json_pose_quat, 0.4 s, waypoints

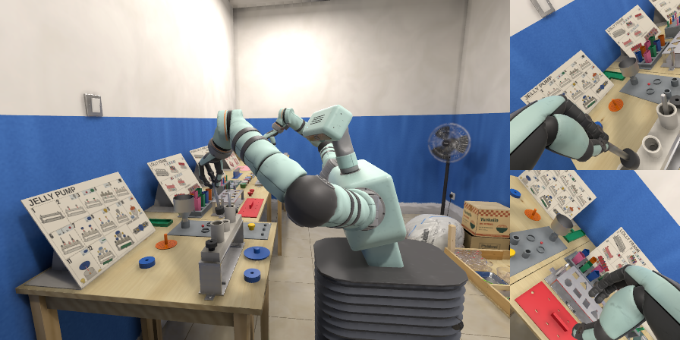R 433 -391 310, -1 0 -100, 100 8 -1, 39, tips 12 13 105, 18 65 106, 4 65 105. L 521 219 290, -7 -25 -97, -95 32 -2, 0, tips 12 -32 104, 17 -39 104, 3 -47 106. Base. Camera 286 951 467, 15 -97 -18, -99 -15 -2
{"right": {"position": [0.433, -0.391, 0.310], "rotation": [0.003, -0.679, -0.734, 0.002], "gripper": 0.039, "thumb": [0.012, 0.013, 0.105], "index": [0.018, 0.065, 0.106], "middle": [0.004, 0.065, 0.105]}, "left": {"position": [0.521, 0.219, 0.290], "rotation": [0.101, 0.579, -0.805, 0.082], "gripper": 0.000, "thumb": [0.012, -0.032, 0.104], "index": [0.017, -0.039, 0.104], "middle": [0.003, -0.047, 0.106]}, "base": [0.000, 0.000, 0.000]}

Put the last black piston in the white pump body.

{"right": {"position": [0.434, -0.391, 0.309], "index": [0.018, 0.066, 0.106], "middle": [0.004, 0.066, 0.105]}, "left": {"position": [0.517, 0.231, 0.277], "rotation": [0.106, 0.572, -0.810, 0.076], "thumb": [0.014, -0.042, 0.101], "index": [0.017, -0.035, 0.103], "middle": [0.004, -0.041, 0.103]}}
